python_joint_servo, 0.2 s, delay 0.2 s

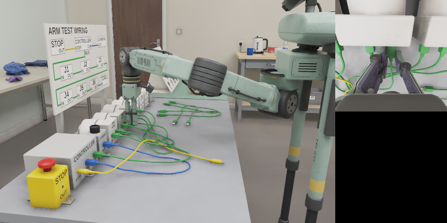R joints -49 109 86 91 -109 -93 -44, 760 12 52, 0 0 -100, 1 -100 0, 15. Torso joints 576. Base. Camera 462 1048 398, 15 -95 -28, -99 -15 0
arm.servo_j([-0.856, 1.905, 1.502, 1.589, -1.904, -1.629, -0.763])
arm.gripper.move(0.015)
torso.move(0.576)
base.move(0.000, 0.000, 0.000)

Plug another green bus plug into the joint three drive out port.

arm.servo_j([-0.820, 1.896, 1.512, 1.529, -1.885, -1.634, -0.738])
arm.gripper.move(0.000)
